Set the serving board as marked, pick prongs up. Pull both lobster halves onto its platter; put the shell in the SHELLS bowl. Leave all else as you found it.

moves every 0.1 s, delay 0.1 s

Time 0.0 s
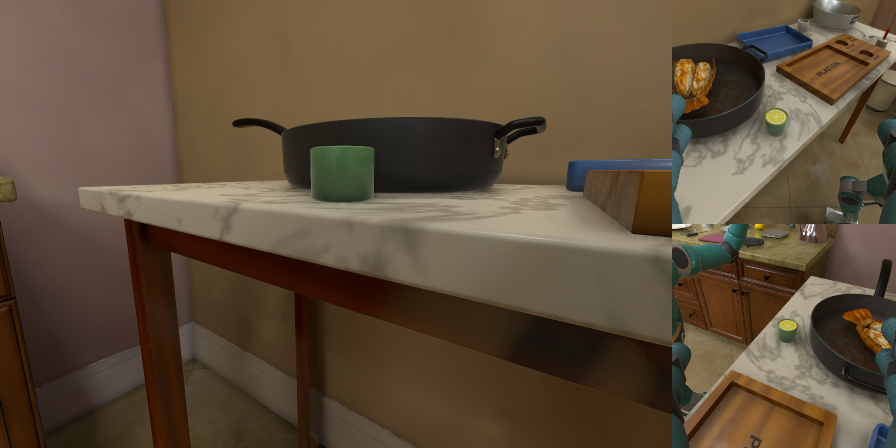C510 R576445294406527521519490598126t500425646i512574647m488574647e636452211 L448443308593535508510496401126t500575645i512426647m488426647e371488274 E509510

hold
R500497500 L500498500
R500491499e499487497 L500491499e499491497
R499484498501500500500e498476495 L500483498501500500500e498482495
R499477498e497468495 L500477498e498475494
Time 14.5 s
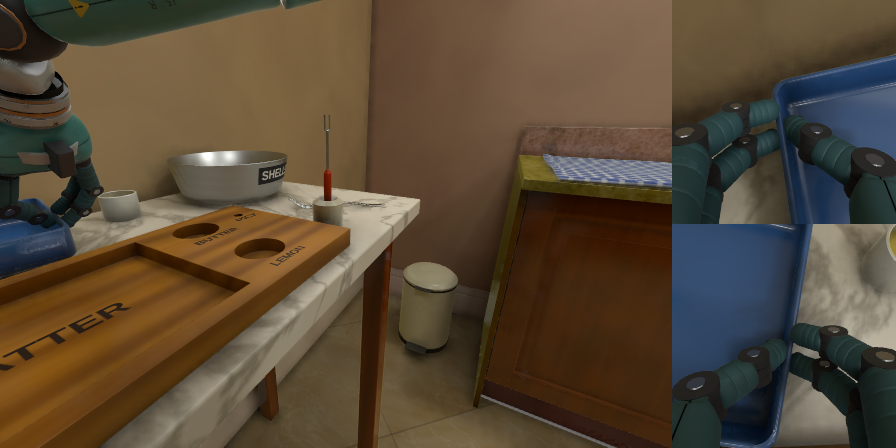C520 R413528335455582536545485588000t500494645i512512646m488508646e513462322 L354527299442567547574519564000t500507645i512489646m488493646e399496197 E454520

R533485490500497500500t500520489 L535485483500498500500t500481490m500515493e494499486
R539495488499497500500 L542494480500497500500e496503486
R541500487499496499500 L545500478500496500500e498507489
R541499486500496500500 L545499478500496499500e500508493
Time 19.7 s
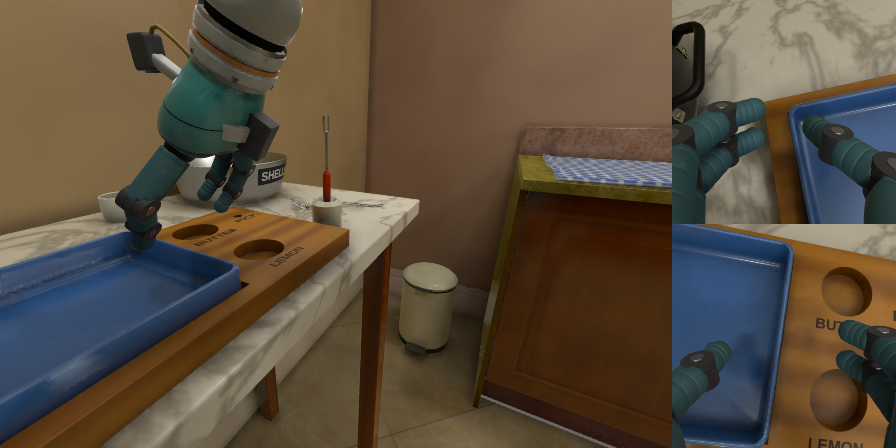C520 R460522320449580532536486592077t500452646i512547647m488547647e553455333 L410518267438567540565516574025t500522646i512479647m488479647e398502190 E454520

R460496536501510508500e476506500 L476460477506507497500e484481457
R460498536501511508500 L475462476506507497500e487482453
R461496535501511508500 L477461477506506497500e491481454
R461498536501510508500 L480467480505505497500
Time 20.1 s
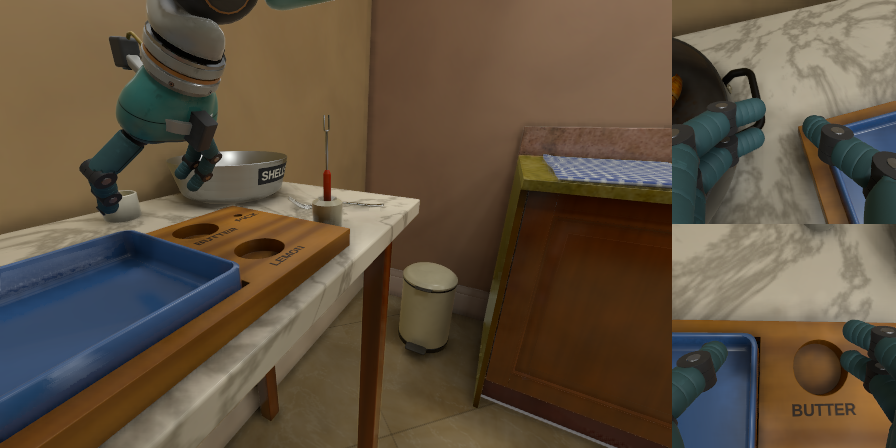C520 R443520336446574540551490586079t500451646i512548647m488548646e542458332 L401500258445566552573507568025t500522646i512479647m488479647e393494171 E454520

R461498537501510509500 L483473484505505497500
R461499536501511508500 L488482489
R462498534502511508500 L493488493502502499500
R465498531502509507500 L496494497
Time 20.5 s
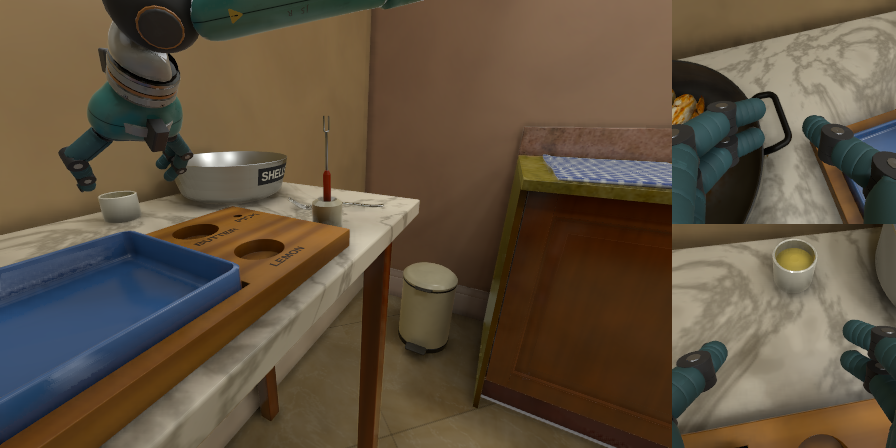C520 R426519352445567550564496577079t500451646i512548647m488548646e529464330 L395490252451565559577500564025t500522646i512479647m488479647e392490160 E454520

R472499526501507506500
R481499518501505504500
R489499510501503503500 L501500500
R495499505
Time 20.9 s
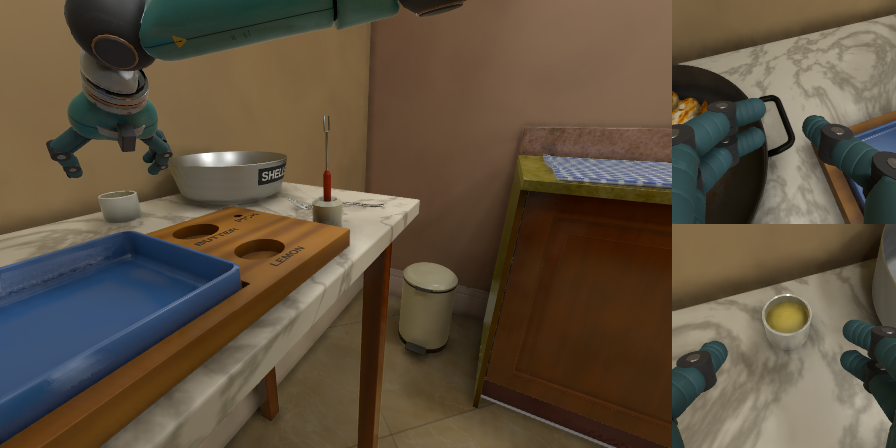C520 R416519362445562556571499570079t500451646i512548647m488548646e521468327 L394489251452564559578500563025t500522646i512479647m488479647e392490160 E454520

hold
hold
hold
R498503502
R496507504
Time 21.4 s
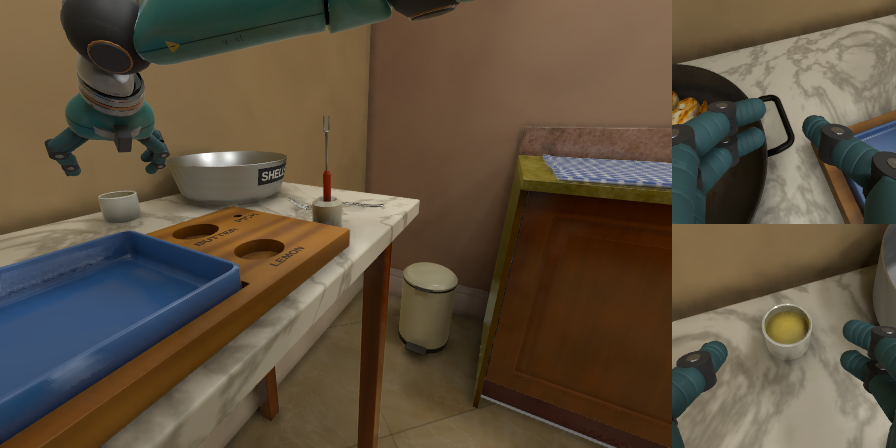C520 R415519363445562557572500570079t500451646i512548647m488548646e520469327 L394489251452564559578500563025t500522646i512479647m488479647e392490160 E454520

R492513508
R489518511
R487522513
R486523514
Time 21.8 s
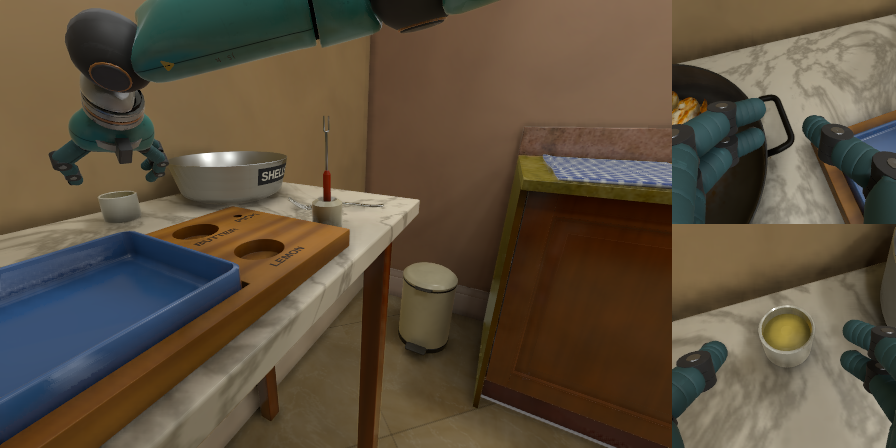C520 R411525367445562556572500570079t500451646i512548647m488548646e515474324 L394489251452564559577500563025t500522646i512479647m488479647e392490160 E454520

R488521512
R491518510
R493512507
R495509505
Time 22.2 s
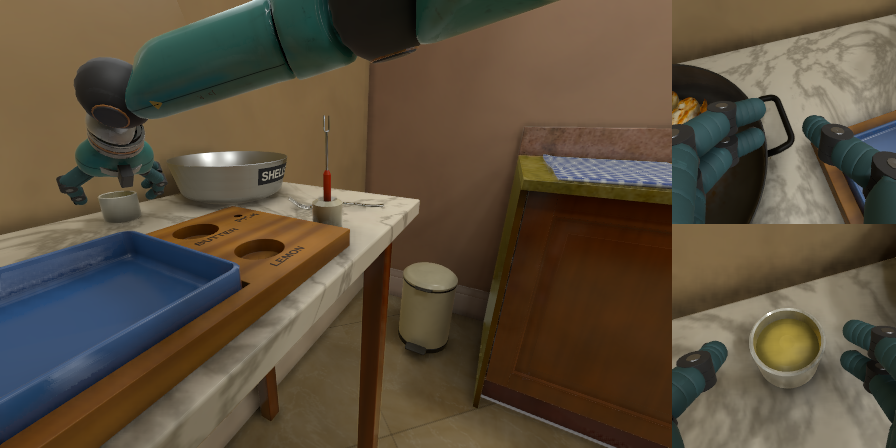C520 R407534372445562556572500570079t500451646i512548647m488548646e508480320 L394489251452564559577500563025t500522646i512479647m488479647e392490160 E454520

hold
R500501501
R500500500
hold
Rt500504500i500497500m500496500
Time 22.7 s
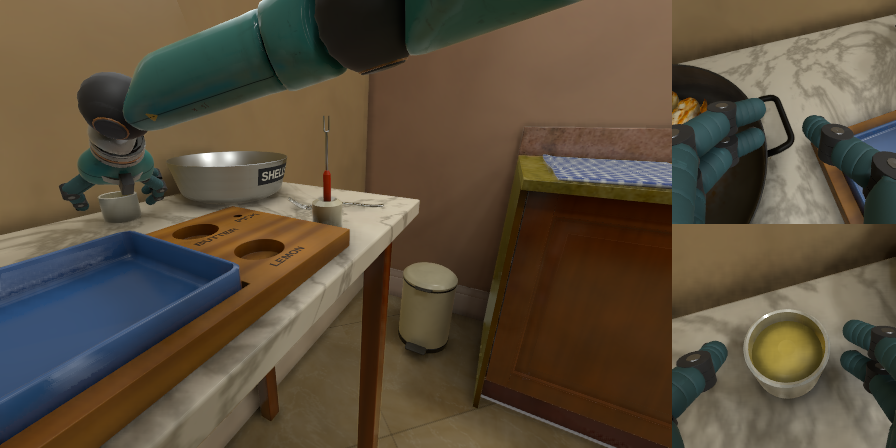C520 R406535373445562557572500570079t500451646i512548647m488548646e507481319 L394489251452564559578500563025t500522646i512479647m488479647e392490160 E454520

Rt500505500i500496500m500495500
Ri500496500m500495500
Ri500496500m500495500
Rt500502500i500495500m500495500
